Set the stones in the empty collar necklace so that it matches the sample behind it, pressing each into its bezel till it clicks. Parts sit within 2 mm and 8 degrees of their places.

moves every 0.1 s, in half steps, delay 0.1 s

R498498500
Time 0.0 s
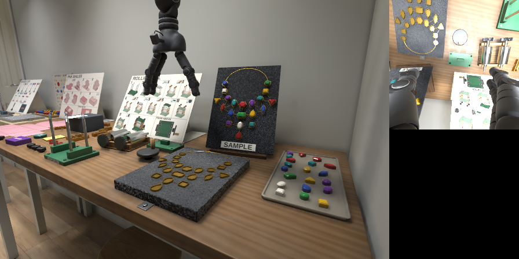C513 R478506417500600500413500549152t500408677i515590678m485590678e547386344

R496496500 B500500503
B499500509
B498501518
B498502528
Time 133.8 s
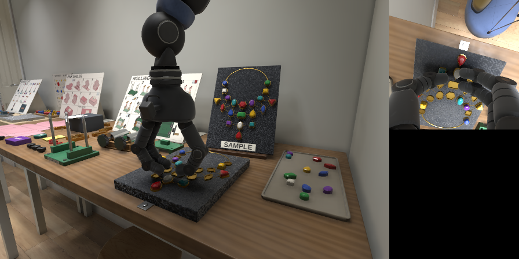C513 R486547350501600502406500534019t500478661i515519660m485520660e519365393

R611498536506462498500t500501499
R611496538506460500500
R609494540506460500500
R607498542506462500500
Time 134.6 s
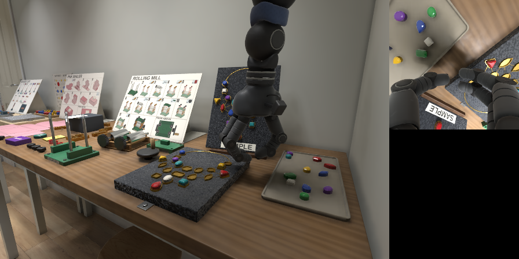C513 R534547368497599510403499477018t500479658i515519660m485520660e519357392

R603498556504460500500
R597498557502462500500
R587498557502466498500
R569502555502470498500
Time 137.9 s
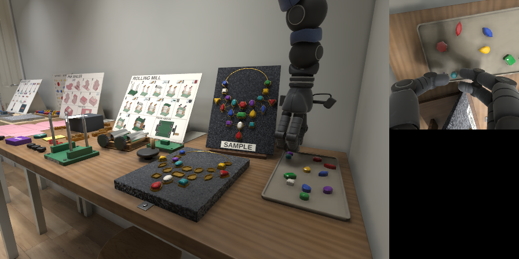C513 R568550392497600502432500427018t500479658i515519660m485519660e519363393

R500518498
R498516498
R498512498
R498506500
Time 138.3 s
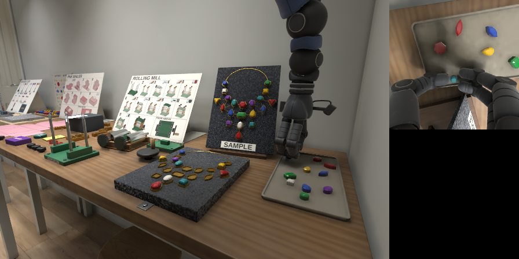C513 R568554392497600502432500427018t500479658i515519660m485520660e519368393

R498502500
hold
Rt500504500i500496500m500496500
Rt500505500i500495500m500495500
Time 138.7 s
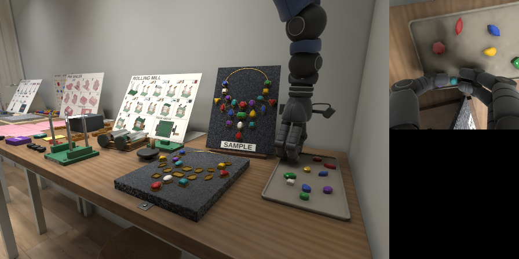C513 R568556392497600502432500427018t500479658i515519660m485519660e519369393

Ri500495500m500495500
Rt500504500i500495500m500495500
Rt500498500i500495500m500499500
Ri500495500m500500499
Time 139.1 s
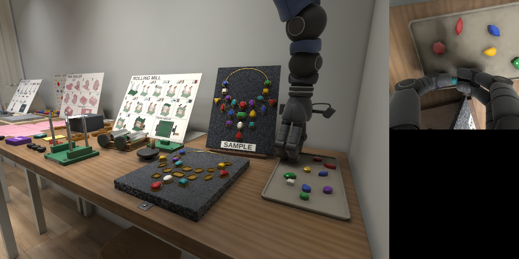C513 R568556392497600502432500427009t500484659i515514660m485516661e519369393

Ri500495500m500500499
Rt500502499i500500499m500498499
Rt500505498i500499498m500496498
Rt500505500i500498500m500495500
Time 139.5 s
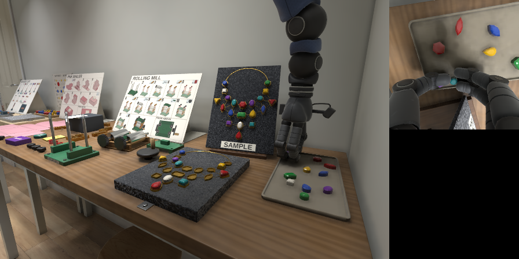C513 R568556392497600502432500427008t500482658i515509660m485515660e519369393

Rt500501500i500499501m500499500
Rt500503498i500498499m500497498
Rt500505496i500496498m500494496
Rt500506496
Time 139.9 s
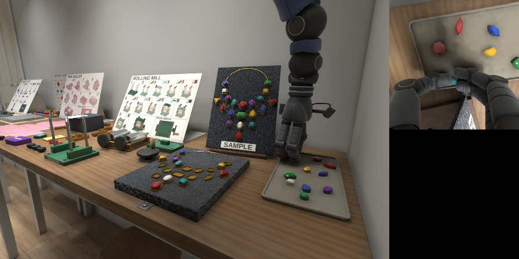C513 R568555392497600502432500427006t500483659i515508660m485515661e519369393

Rt500506497i500496499m500493497
Rm500492496
Rt500506497
Rm500491496
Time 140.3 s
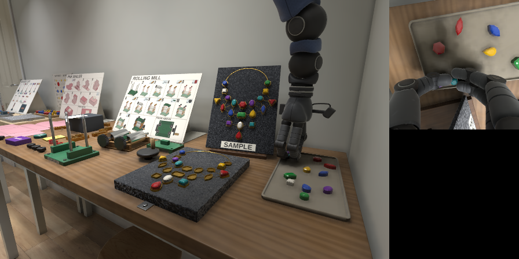C513 R568556392497600502432500427003t500484658i515503658m485516661e519369393

Rt500507497i500499500
R500496498
R500488498
R496476496
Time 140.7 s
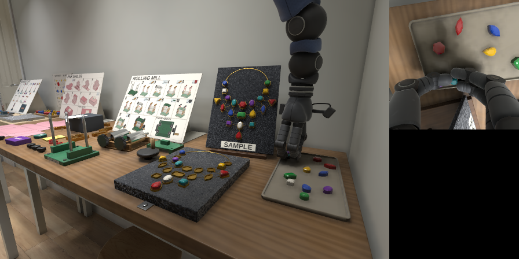C513 R568555392497600502432500427002t500485658i515502658m485516661e519369393

R484468482500504500500
R469466464500508500500
R445466445500514500500
R425470435500518500500t500505497m500489494
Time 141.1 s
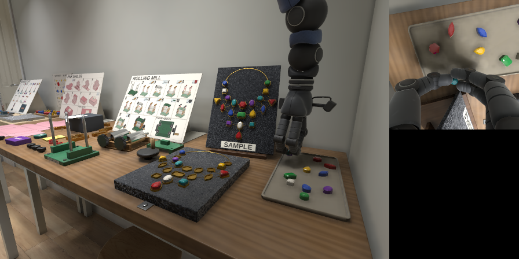C513 R565550388497600502430500429002t500485658i515502658m485516662e519363393

R407482435500520500500e502478492
R397492438500522500500
R391498444500522502500
R391498446500522502500
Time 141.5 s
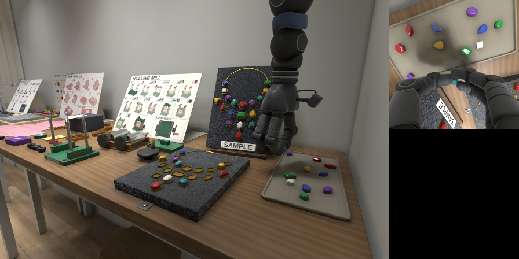C513 R546546375499600503420501440002t500485658i515502658m485516662e519355392

R389500454500522502500
R389500460500522500500
R396498466500520500500
R410498473498516502500
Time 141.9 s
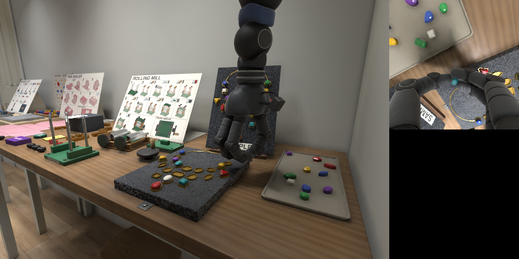C513 R524546365499600504411501454002t500485658i515502658m485516662e519355392

R432500481498512502500
R456502489500508502500
R474502494500506502500
R484500496
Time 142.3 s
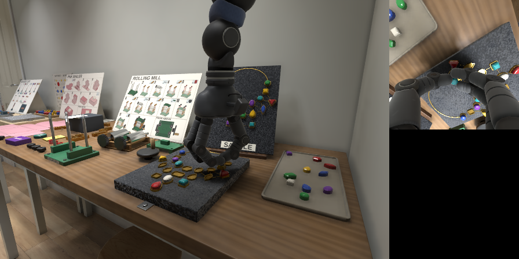C513 R509547361499600503407500463002t500485658i515502658m485516662e519357393

hold
hold
hold
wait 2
R500502498
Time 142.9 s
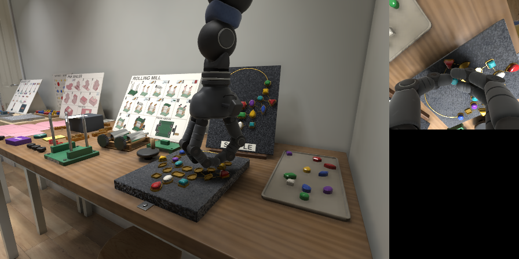C513 R507547360498600503407499464002t500485658i515502658m485516662e519357393

R500508498
R500510498
R498508500500500498500
R498506500
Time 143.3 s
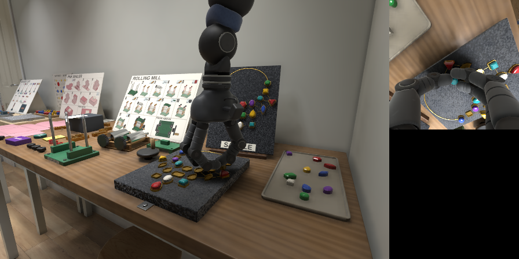C513 R507549360498600503407499464002t500485658i515502658m485516662e519359393

R498506498t500504499m500491495
Rt500501500m500497499
Rt500499500i500501500m500501500
Rt500497500i500502500m500503501
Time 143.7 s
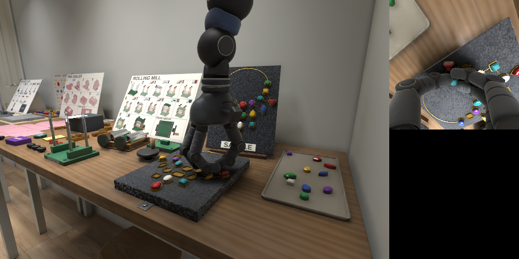C513 R507550360499600503407500464001t500485659i515502658m485516661e519360393

Rt500496500i500504500m500504500
Rt500495500i500505500m500505500
Rt500495499i500514501m500505499
Rt500497500i500513502m500501499
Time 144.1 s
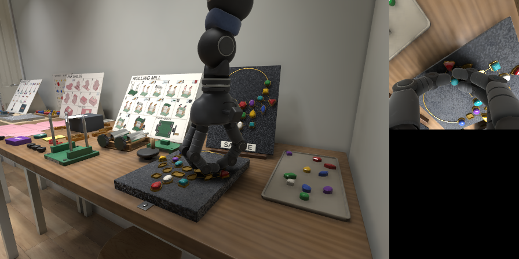C513 R507550360499600503407500464008t500482659i515505657m485519661e519360393

Ri500511502m500499499
hold
hold
hold
R496488500498500506500
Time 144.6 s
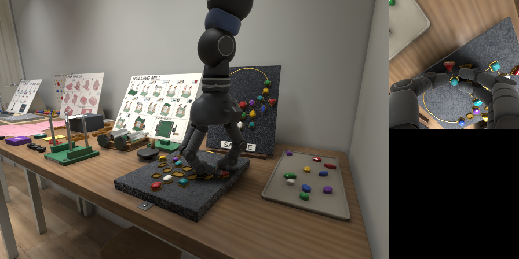C513 R507550360499600503407500464018t500479659i515519659m485520660e519360393

R492478500494500510500
R476480502490500512500
R458492503490500510500
R468502502494500506500
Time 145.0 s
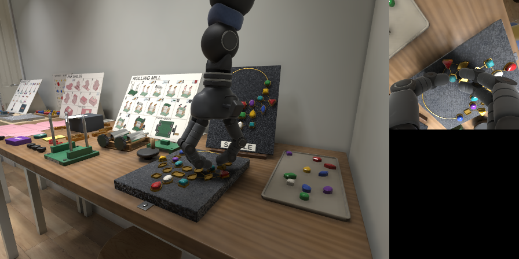C513 R506548360495600500407495464018t500479659i515519659m485520660e519356393

R488508500
R498514500
R498516498
R496516498
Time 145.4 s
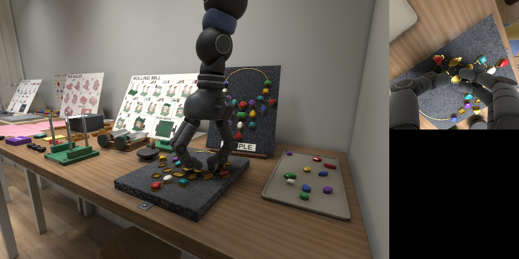C513 R501549361491600496407490464017t500480658i515519659m485520660e519358393

R496514498
Rt500497505
R494512498t500496506
Rt500495507
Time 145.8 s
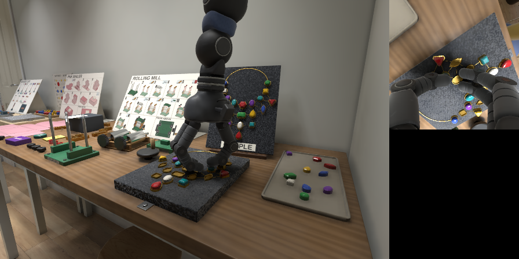C513 R502550361492600497407491464015t500482655i515519659m485520660e519359393

hold
R494510498500500502500t500494508
R492498498502500496500t500493508
R496486496504500488500t500494506
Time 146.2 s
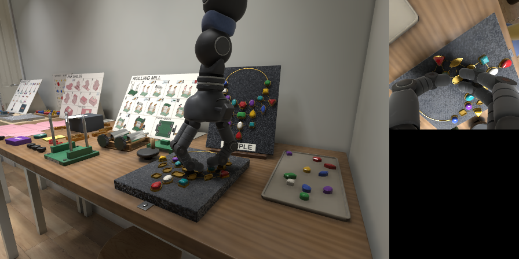C513 R502550361492600497407492464015t500482656i515519659m485520660e519358393

R518484494506500488500t500500501i500498500m500497499
R546484491506500492500t500502499i500500501m500499500
R576488491506500498500t500503498m500499500
R600494495
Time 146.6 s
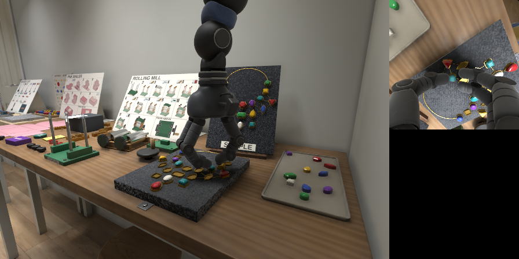C513 R506547360500600501407500464017t500479660i515518660m485519660e519357393

R618496508506500502500t500500499
R620496522506496502500e504510496
R617496536506484502500e504514496
R611498550506470502500e504518496
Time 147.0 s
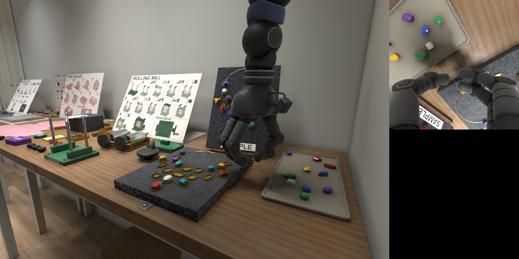C513 R532546363498600504407500462016t500480659i515519660m485519660e519356393

R607498562506450502500
R601496573506434502500
R593496581504426502500
R585498589504422502500
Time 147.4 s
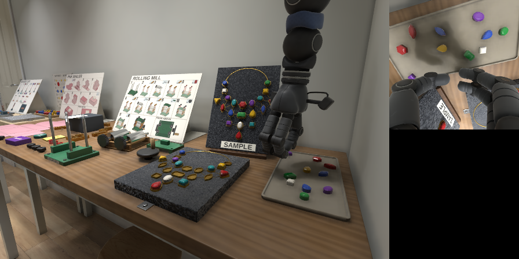C513 R555546377493600506430499429016t500480659i515519660m485519660e519359392

R571498583502430500500
R557500575502440498500
R539506557502456498500
R523510538502470498500
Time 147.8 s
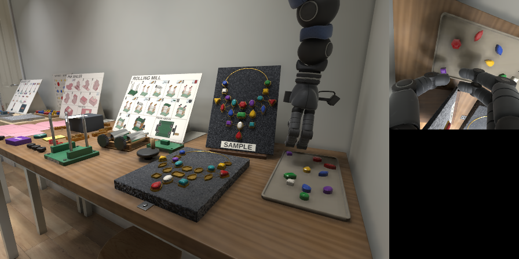C513 R568547393489599503468499405016t500480659i515519660m485519660e519364393

R514508522500482498500
R506504510500492498500
R500500502
hold
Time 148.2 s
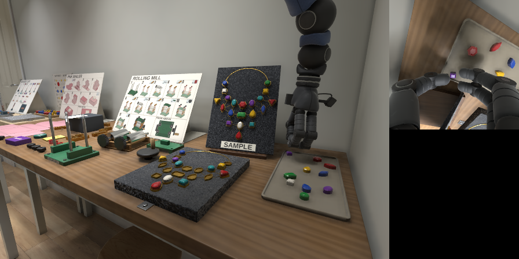C513 R572549399490599501483500401016t500480659i515519660m485519660e519368393

hold
hold
R498498498500498500500
hold
hold
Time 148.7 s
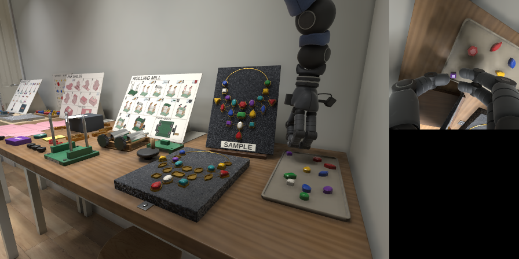C513 R572549399490599502483500401016t500480659i515519660m485519660e519368393

hold
R498504500
R498512502
R498518502
R498518502
